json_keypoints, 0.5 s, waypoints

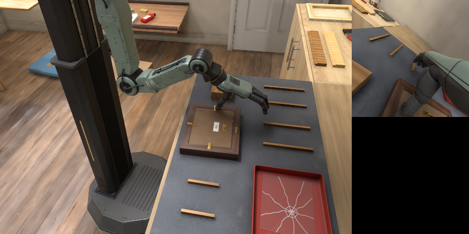R 552 37 63, 14 3 -99, 97 20 15, 115, tips 20 -31 137, 27 144 137, 5 144 137, -16 145 133. Base. Camera 691 -870 831, -31 68 -67, 92 38 -4
{"arm": {"points": [535.3, 33.7, 181.6, 486.8, 23.9, 53.0, 618.0, 50.4, 72.7], "thumb": [20.2, -31.5, 136.8], "index": [27.3, 143.9, 136.5], "middle": [4.8, 144.4, 137.2], "ring": [-16.0, 145.3, 132.8]}, "base": [0.0, 0.0, 0.000]}

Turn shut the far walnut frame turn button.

{"arm": {"points": [558.2, 9.0, 199.1, 509.6, -1.1, 70.6, 640.7, 25.6, 90.0], "thumb": [19.7, -33.2, 136.2], "middle": [4.8, 145.2, 137.0], "ring": [-16.5, 145.9, 132.7]}, "base": [0.2, 0.0, -0.001]}
